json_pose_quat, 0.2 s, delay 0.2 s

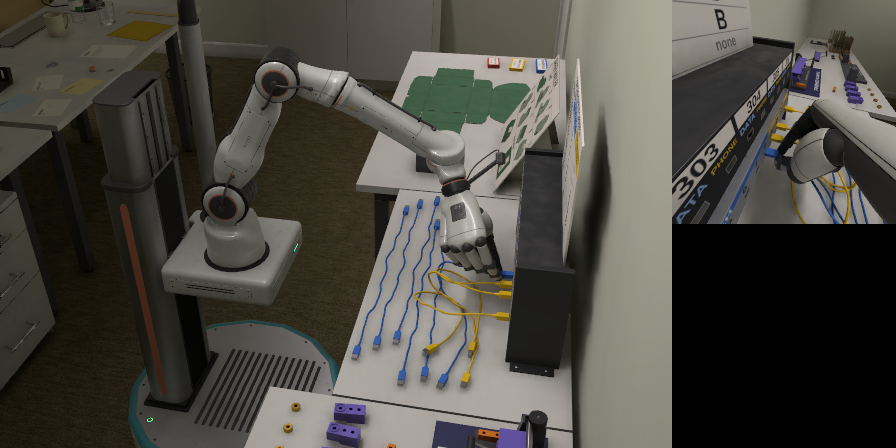R 726 -90 93, 49 0 -87, -1 -100 -1, 0, tips 20 57 175, 23 79 177, 9 64 89, -14 61 79, -31 59 72. Base. Camera 745 -1514 1144, -22 81 -55, 97 24 -3
{"arm": {"position": [0.726, -0.090, 0.093], "rotation": [0.002, -0.968, 0.004, -0.251], "gripper": 0.000, "thumb": [0.020, 0.057, 0.175], "index": [0.023, 0.079, 0.177], "middle": [0.009, 0.064, 0.089], "ring": [-0.014, 0.061, 0.079], "little": [-0.031, 0.059, 0.072]}, "base": [0.000, 0.000, 0.000]}

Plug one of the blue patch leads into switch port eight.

{"arm": {"position": [0.725, -0.089, 0.093], "rotation": [0.003, -0.967, -0.001, -0.254], "thumb": [0.022, 0.055, 0.175], "index": [0.023, 0.078, 0.176], "middle": [0.009, 0.063, 0.094], "ring": [-0.014, 0.059, 0.084], "little": [-0.030, 0.057, 0.077]}}
